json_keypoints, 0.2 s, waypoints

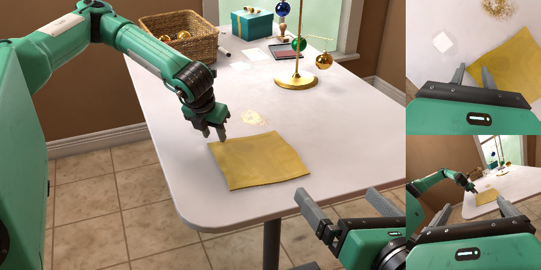R 564 -159 973, 3 100 -7, 97 -4 -26, 110. L 525 337 786, 27 25 -93, 67 -74 0, 40. Camera 282 -520 1373, 20 81 -55, 96 -28 -7
{"right": {"points": [561.2, -278.7, 981.7, 501.5, -156.2, 989.9, 627.0, -161.8, 956.5]}, "left": {"points": [492.9, 306.4, 897.3, 545.8, 314.3, 785.7, 505.2, 358.8, 785.9]}}

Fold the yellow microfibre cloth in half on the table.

{"right": {"points": [561.5, -278.8, 981.3, 501.8, -156.3, 989.5, 627.3, -161.9, 956.2]}, "left": {"points": [492.3, 305.8, 886.9, 545.1, 316.5, 775.7, 503.8, 358.7, 775.9]}}
